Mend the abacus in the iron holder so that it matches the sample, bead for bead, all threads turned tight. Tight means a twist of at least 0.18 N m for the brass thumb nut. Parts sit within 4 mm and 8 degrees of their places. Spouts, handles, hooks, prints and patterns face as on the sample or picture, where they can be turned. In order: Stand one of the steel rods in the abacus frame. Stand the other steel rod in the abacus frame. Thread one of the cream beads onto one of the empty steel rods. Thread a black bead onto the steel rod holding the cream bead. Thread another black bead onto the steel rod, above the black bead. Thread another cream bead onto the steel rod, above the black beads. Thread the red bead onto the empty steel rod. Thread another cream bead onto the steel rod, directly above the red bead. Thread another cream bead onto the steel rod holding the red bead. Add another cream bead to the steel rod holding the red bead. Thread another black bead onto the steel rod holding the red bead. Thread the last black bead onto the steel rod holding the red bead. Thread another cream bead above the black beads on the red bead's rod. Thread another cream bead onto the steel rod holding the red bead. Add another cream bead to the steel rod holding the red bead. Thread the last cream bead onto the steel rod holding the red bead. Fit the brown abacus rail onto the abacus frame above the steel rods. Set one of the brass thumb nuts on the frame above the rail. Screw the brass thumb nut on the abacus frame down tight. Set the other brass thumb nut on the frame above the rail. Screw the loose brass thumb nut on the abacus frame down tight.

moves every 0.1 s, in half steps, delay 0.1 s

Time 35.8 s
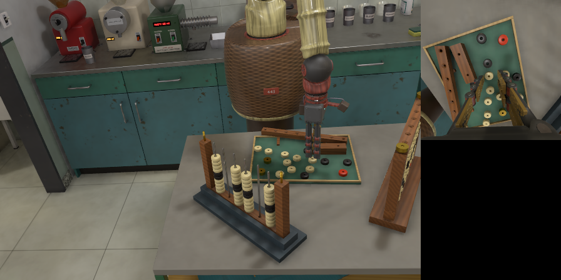C533 R564679497500600500459500409034e557515543

hold
hold
hold
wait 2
R496498502
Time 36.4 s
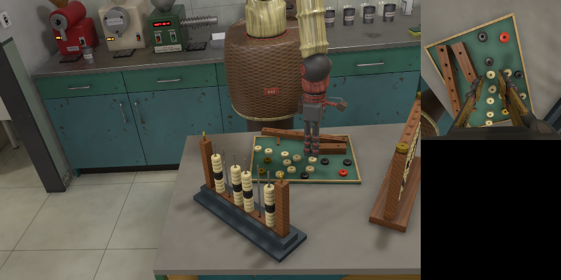C533 R564679497500600500458500409034e557515543

hold
hold
hold
R498510504500498500500
R498524504
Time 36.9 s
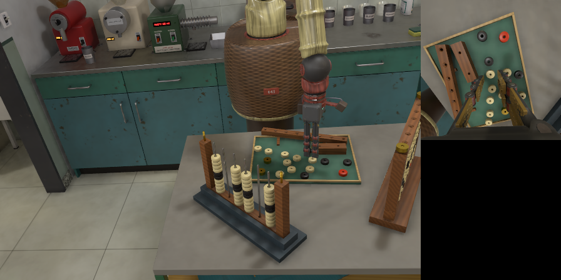C533 R564679497500600500458500409034e557515543

R498530504500498500500
R500526500500498500500
R500522502
R498518504500500500485
